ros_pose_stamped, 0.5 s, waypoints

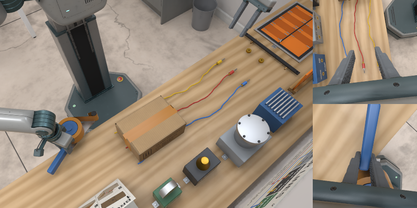R 480 -363 52, 0 0 -100, -87 -49 0, 22. L 568 475 311, 0 -42 -91, -100 0 0, 50. Base. Camera 981 -294 1053, -39 32 -87, 61 79 2
right_pose: {position: {x: 0.4801, y: -0.3626, z: 0.0523}, orientation: {x: 0.863, y: -0.506, z: -0.001, w: 0.002}}
right_gripper: {position: 0.0218}
left_pose: {position: {x: 0.5683, y: 0.4746, z: 0.3108}, orientation: {x: 0.692, y: -0.689, z: 0.153, w: 0.153}}
left_gripper: {position: 0.0498}
base: {forward: 0.0000, left: 0.0000, turn_left: 0.000}

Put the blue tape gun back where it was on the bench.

right_pose: {position: {x: 0.5794, y: -0.4490, z: 0.0419}, orientation: {x: 0.754, y: -0.657, z: 0.001, w: 0.001}}
right_gripper: {position: 0.0003}
left_pose: {position: {x: 0.5683, y: 0.4747, z: 0.3108}, orientation: {x: 0.692, y: -0.689, z: 0.153, w: 0.154}}
